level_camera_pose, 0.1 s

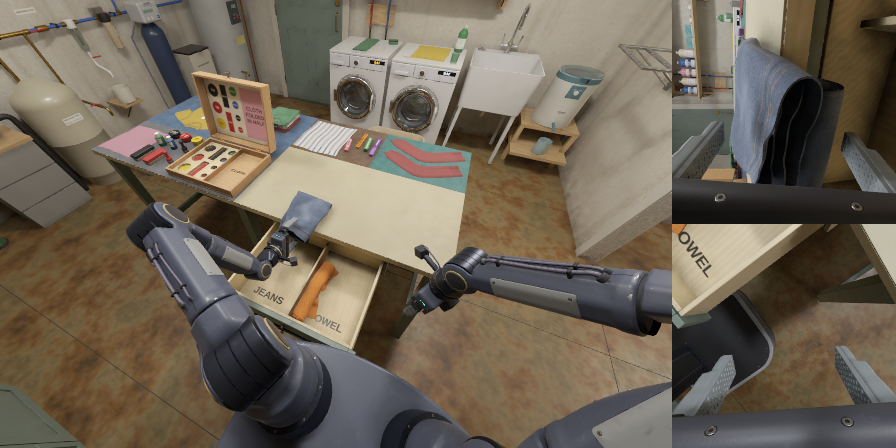R 227 621 254, -9 99 14, 81 -1 58, 90. L -163 745 581, 39 26 88, -11 97 -24, 106. Base. Head 24 50. Camera 1564, 0 77 64, 100 0 0
R557655314491599514581499558090 L459686395539526588489597476106 B500500500 E500500

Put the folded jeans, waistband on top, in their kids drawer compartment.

L460686397
